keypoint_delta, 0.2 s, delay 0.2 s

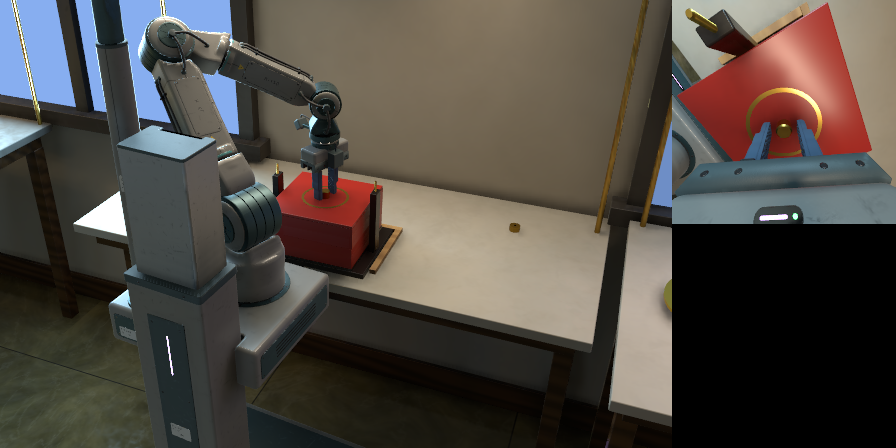R -24 793 1522, 0 100 0, 70 0 72, 36. Base. Camera 939, 0 50 87, 100 0 0

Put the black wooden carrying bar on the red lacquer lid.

R499476502492500493506500507
